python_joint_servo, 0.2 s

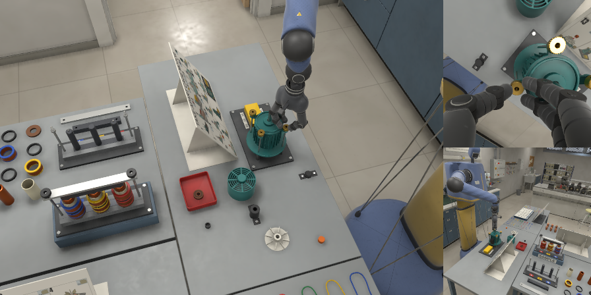R joints 99 51 -123 124 -66 -9 -148, 583 -299 200, 0 0 -100, 60 -80 0, 13, tips 0 -18 177, 15 17 178, -15 17 178. Torso joints 899. Base. Camera 1033 484 1357, -15 -54 -83, -96 27 0
arm.servo_j([1.727, 0.897, -2.142, 2.158, -1.146, -0.165, -2.587])
arm.gripper.move(0.013)
arm.move_thumb(0.000, -0.018, 0.177)
arm.move_index(0.015, 0.017, 0.178)
arm.move_middle(-0.015, 0.017, 0.178)
torso.move(0.899)
base.move(0.000, 0.000, 0.000)

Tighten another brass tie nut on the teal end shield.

arm.servo_j([1.727, 0.900, -2.143, 2.157, -1.145, -0.165, -2.608])
arm.move_thumb(0.000, -0.019, 0.177)
arm.move_middle(-0.015, 0.017, 0.179)
